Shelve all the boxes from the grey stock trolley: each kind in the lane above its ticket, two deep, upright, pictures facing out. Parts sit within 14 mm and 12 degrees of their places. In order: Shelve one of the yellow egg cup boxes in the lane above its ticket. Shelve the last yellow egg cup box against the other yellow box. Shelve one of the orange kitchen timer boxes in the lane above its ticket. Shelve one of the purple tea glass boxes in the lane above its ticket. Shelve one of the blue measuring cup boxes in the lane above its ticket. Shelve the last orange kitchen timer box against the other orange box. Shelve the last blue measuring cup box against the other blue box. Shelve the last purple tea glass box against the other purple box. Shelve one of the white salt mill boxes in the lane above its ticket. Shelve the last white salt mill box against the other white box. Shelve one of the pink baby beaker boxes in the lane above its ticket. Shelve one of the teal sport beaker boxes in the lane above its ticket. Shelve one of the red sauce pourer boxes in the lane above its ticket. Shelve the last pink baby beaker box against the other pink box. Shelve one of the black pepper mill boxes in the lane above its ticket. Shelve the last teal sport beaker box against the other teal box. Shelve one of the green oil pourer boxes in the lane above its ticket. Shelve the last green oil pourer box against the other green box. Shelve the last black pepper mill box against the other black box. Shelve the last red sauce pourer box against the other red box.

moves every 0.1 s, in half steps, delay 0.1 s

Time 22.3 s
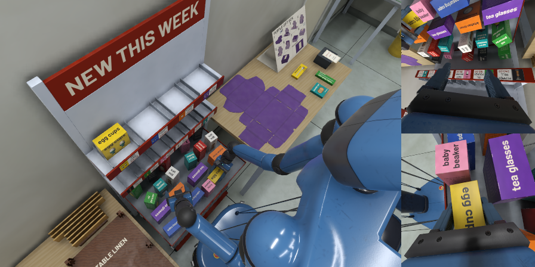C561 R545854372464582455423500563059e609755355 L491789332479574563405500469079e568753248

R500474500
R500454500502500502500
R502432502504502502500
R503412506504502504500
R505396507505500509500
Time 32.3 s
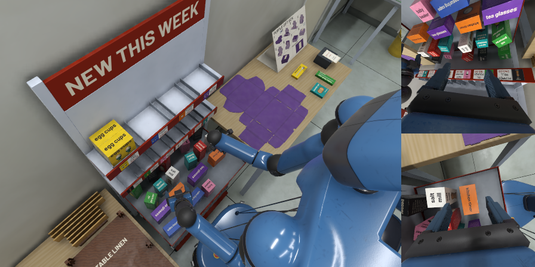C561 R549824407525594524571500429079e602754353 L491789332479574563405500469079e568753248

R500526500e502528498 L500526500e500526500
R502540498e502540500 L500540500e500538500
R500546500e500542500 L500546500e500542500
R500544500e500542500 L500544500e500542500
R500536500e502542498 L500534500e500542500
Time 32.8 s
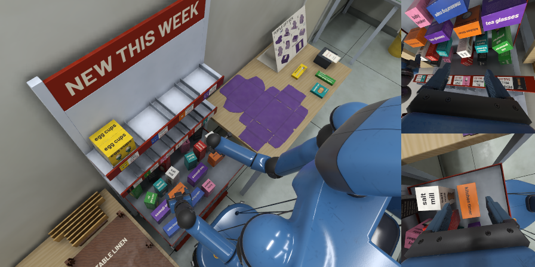C561 R549833407525594524571500429079e603762353 L491799332479574563405500469079e568761248

R500520500e502530498 L500520500e500530500
hold
hold
hold
hold
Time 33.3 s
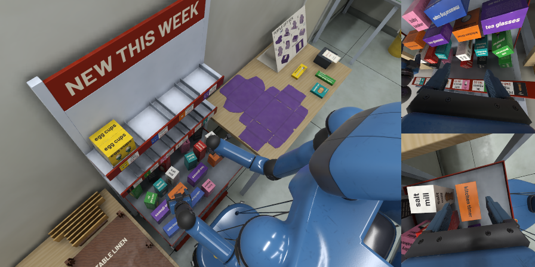C561 R549837407525594524571500429079e603768353 L491803332479574563405500468079e568767249

R502518502
R506534505
R507546507500502500500
R507550507
R507544507
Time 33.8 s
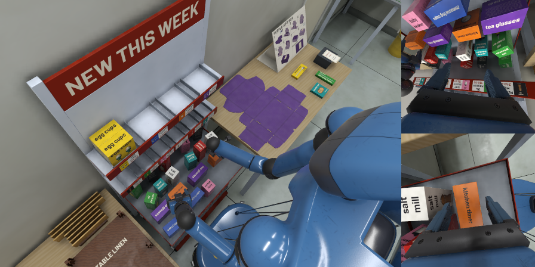C561 R550845408525594524570500429079e602767354 L491803332479574563405500469079e568767249

R506534505
R504524502
R502514502500500502478
R500506500
R500502500
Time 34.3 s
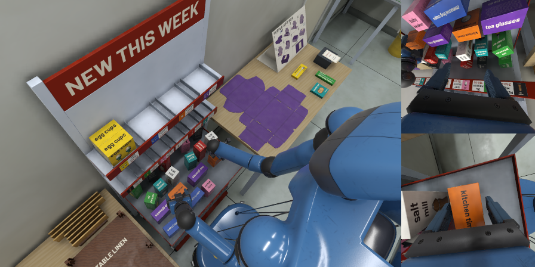C561 R551853409524594524570500429079e600767356 L491803332479574563405500469079e568767249

hold
hold
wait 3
R500500500500500500497
hold
R500498500
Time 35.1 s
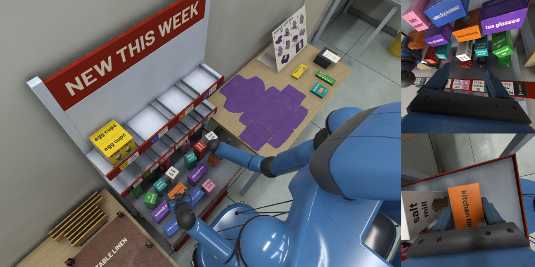C561 R551853409524594524570500429060e600767356 L491803332479574563405500469079e568767249

R500486500
R500472498500502500500
R505472490500516500500
R510478481500532500500
R513488475500556500500
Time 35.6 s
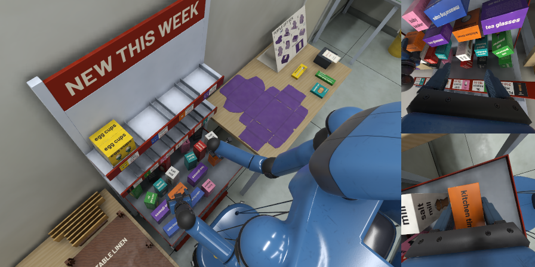C561 R552848407526594521564500423060e601767355 L491803332479574563405500469079e568767249

R515496473500574500500
R513498473500582498500
R511498471500584500500
R511498471500584500500
R511500471500586500500
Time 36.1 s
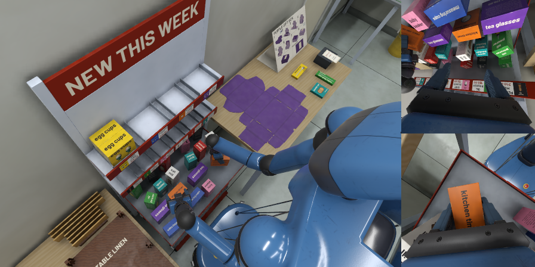C561 R555847400534594499496500400060e598766358 L491803332479574563405500469079e568767249

R507500473500586500500
R507500475500584500500
R504498476500584500500
R504498476500584500500
R504498478500584500500
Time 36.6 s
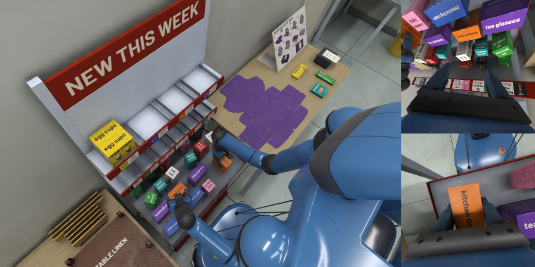C561 R557847393522594474424500435060e601767359 L491803332479574563405500469079e568767249

R502498478500584500500
R502498478500584500500
R504498480500584500500
R504498482500584500500
R502498482500584500500
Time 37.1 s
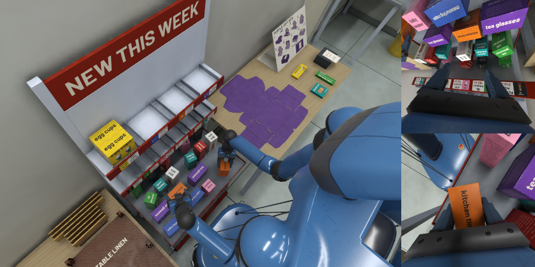C561 R558847387497594466401500510060e612769352 L491803332479574563405500469079e568767249

R504498482500578500500
R506498483500566500500
R506496484500544500500
R505496488500526500500
R503498494
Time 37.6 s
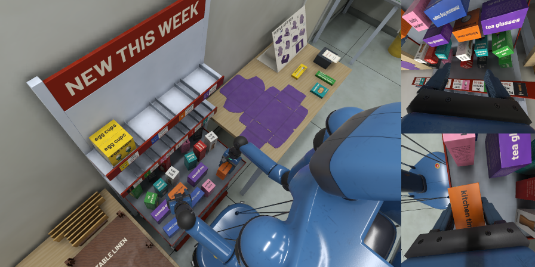C561 R559847382478594474423500564060e623770340 L491803332479574563405500469079e568767249

hold
hold
R500510498
R500520498
R500522500
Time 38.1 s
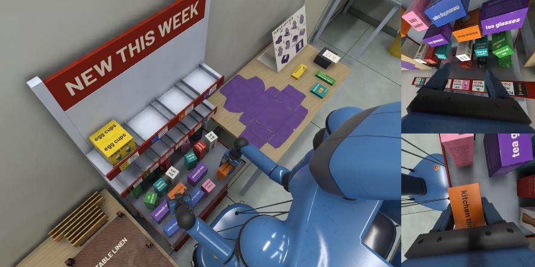C561 R559848382477594474425500566060e624770339 L491803332479574563405500469079e568767249

R500518500
R500514500
R500510500500500500513 L504500500
L513506509
L526512519499496494500
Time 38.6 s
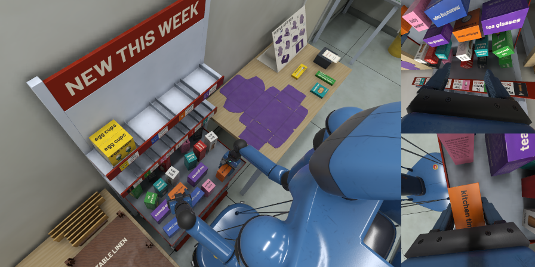C561 R559853382477594474425500566060e622770340 L492803333479574563405500468079e568767248

R500500500 L543524531496482479500
L558532540492468463500
L568538545489460449500
L570538547488452440500
L570536545488448436500
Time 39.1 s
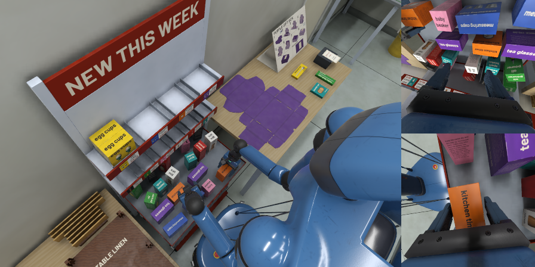C561 R559853382477594475425500566073e622770341 L506811343489584554421525444079e561768246

R502498500 L570534545487446434500
R504486502 L570532545487446434500
R504472504 L568530543487446434500
R505454507 L566530543487448434500
R509440511500502500500 L566528545487448432500
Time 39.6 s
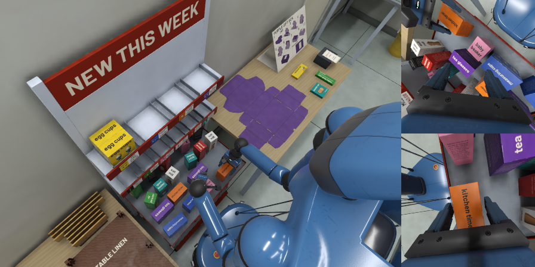C561 R560848382477594475425500566073e623770340 L525821355518588544483547413079e551770257

R516432522504506502500 L568526547489446433500
R522430538508512505500 L569526549489444434500
R534436564513522507500 L571528554487446434500
R547442587519532508500 L572530558487448434500
R552444600523538510500 L570530558490452443500
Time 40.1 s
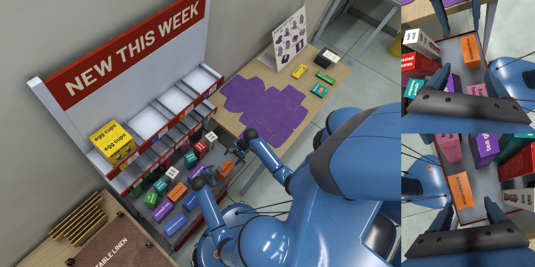C561 R567830394470594486435491575073e625770335 L545829370546573550552523418079e547770266

R552444604523538510500 L565528555491458453500
R550444596521534510500 L546520539495474471500
R546446583519528508500 L528512523
R532460558512518503500 L511506511502498498500
R519476534506508501500
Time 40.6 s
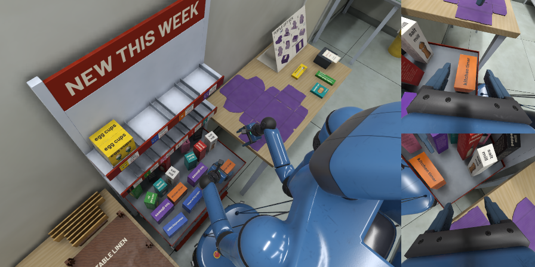C561 R580815419462591514462471588073e623770333 L559835380552562558574500433079e546769274

R508488517 L498500500
hold
hold
R500500500 L504510502
L507522507500498500500
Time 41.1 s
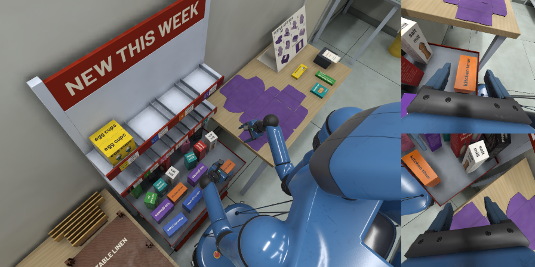C561 R581813422462591516463469588073e622770336 L558835381552562559575500433079e546769274

L511534513
L514542520
L514540518
L513534513
L511528511500500500500
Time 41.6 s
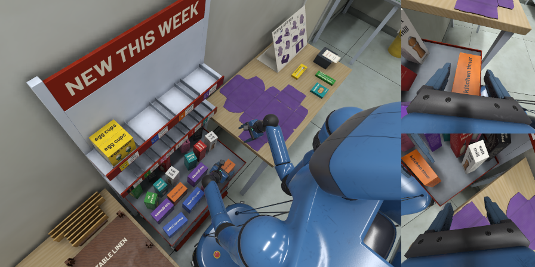C561 R581813422462591516463469588073e622770336 L562846385552562559575500434079e545768282

L509522509
L505514507
L502508504500500500478
L502506500
hold
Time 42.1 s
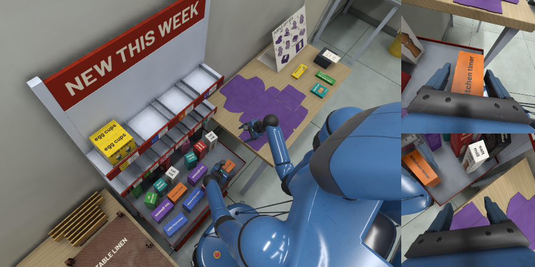C561 R581813422462591516463469588073e622770336 L564850387552561559575500434079e544766289

L500500500
hold
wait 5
L500498500
L500488500
L500474500
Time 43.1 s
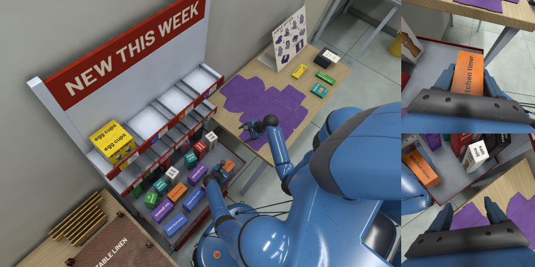C561 R581813422462591516463469588073e622770336 L564851387552561559575500434060e544766289

L498448500
L492422503
L483402506
L475388509
L471382513
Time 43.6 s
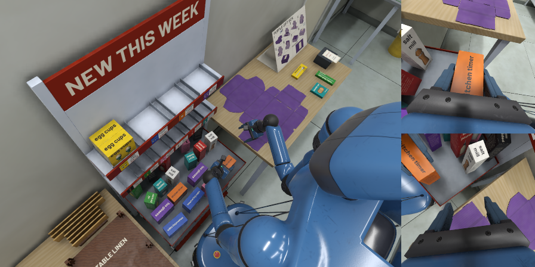C561 R581813422462591516463469588073e622770336 L562834387552562559575500434060e545768280

L466380517502500500500
L464382516
L464382514504500502500
L466382515
L464382516504502502500
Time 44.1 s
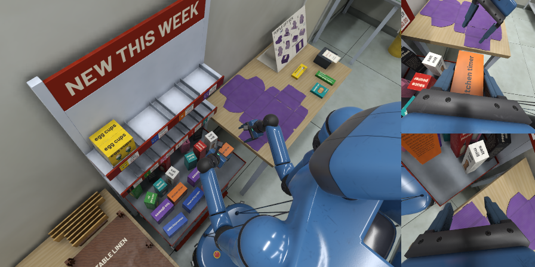C561 R581813422462591516463469588073e622770336 L552801391551562560575502434060e544769279

L464382516504502502500
L462382514
L462382514504500502500
R498500498 L462382514
R489508491 L463382512504502502500
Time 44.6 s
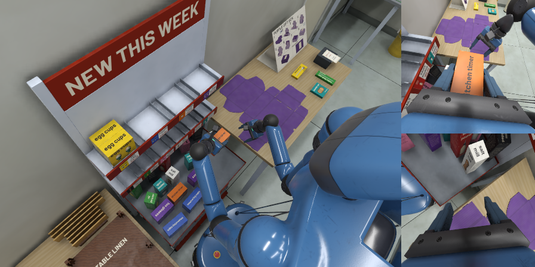C561 R581813422462591516463469588073e622770336 L542769395549561561575505434060e538765290

R474516481 L461382512504502504500
R452530463498494496500 L461384512504500504500
R435542447497488490500 L459384512504500502500
R424544434498484484500 L457384512504500502500
R421542426498482482500 L453386511504500504500
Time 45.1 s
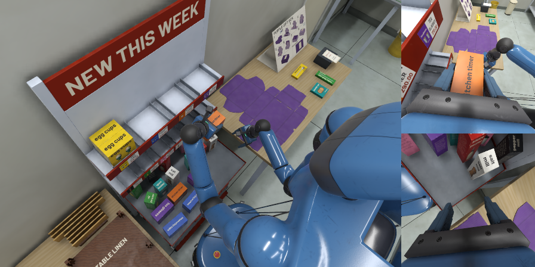C561 R571820414465593513458472586073e624770334 L531737398548561563575509434060e527755308

R422538422496480479500 L448390513506500505500
R420532421494478477500 L444396514506500505500
R417526423494478477500 L438416518506500505500
R413522425494478479500 L434440517504500504500
R408524432494478479500 L444468512
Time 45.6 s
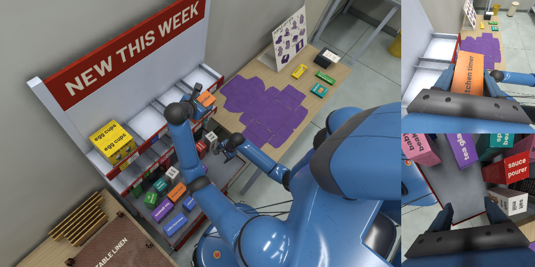C561 R549830393484599505438486577073e622770341 L516708402545561565574516435060e513737323

R406524440496480481500 L463488510502500502500
R409522450495486485500 L481498506
R418520461497490490500
R440514476498494496500
R463508486
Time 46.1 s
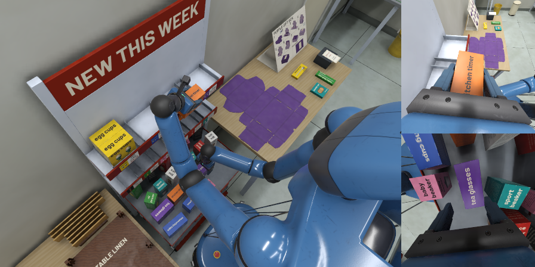C561 R524837378500600501425499566073e599767350 L506704404544561566574517434060e508731325

R484502494
R496500498
hold
hold
R500516500 L489498507
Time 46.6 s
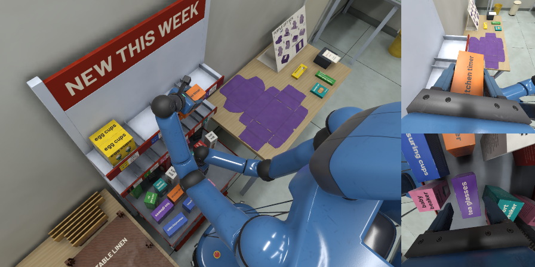C561 R519838376500600500425500566073e594766351 L507704404544561566574517435060e508732325

R498534498 L478500520
R498546498 L462500534
R500550500 L449500543
R502546500 L447502545
R500534500500500500500 L451502543
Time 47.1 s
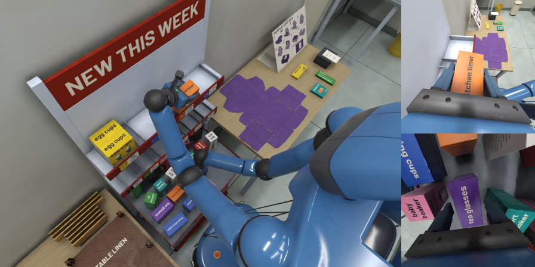C561 R519848376500600500425500566073e592765352 L499705411544561566574517434060e504726327

R500522500 L460502534
R500514498500500500484 L469506525
R500506498 L480514516
L491520509
L496520504
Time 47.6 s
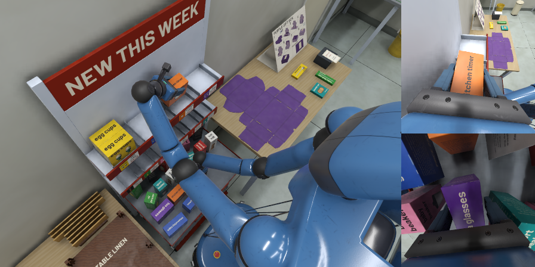C561 R519854376500600500425500566072e589764353 L489707420545561566574517434060e501718329

L498518502
L500512500
L502508498500500500514
R502486500
R502468500
